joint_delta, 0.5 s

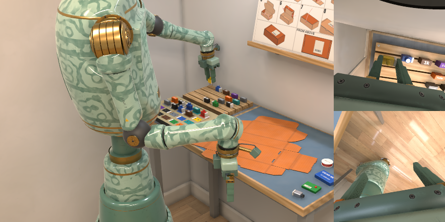R joints 6 -2 14 100 130 130 119, 361 -308 58, 0 0 -100, 0 -100 0, 110. L joints 19 57 -24 52 85 -74 35, 367 631 51, 9 6 -99, 58 -82 0, 31. Torso joints 478. Base. Camera 248 -1554 927, -5 90 -43, 100 2 -7

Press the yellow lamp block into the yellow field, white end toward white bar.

L354580501772525524248470 B500500500
